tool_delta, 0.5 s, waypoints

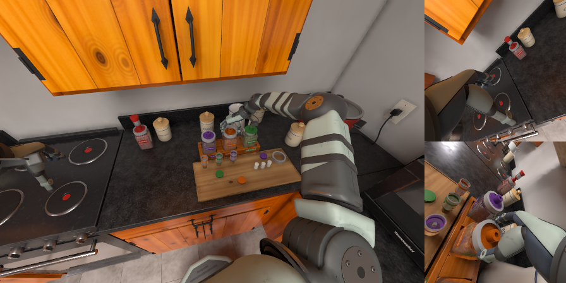R 95 521 557, 0 100 0, -99 0 17, 66, tips 12 2 104, 20 80 105, 5 80 105, -9 34 51. L -388 317 197, 0 100 0, 43 0 -90, 81, tips 13 10 103, 18 -89 104, 3 -89 105, -11 -90 102. Base. Camera 668, 0 73 68, 100 0 0

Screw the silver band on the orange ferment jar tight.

R501500501500500575485t502523499i499488501m501491500r500501497 L500501500500500500500 B500500500
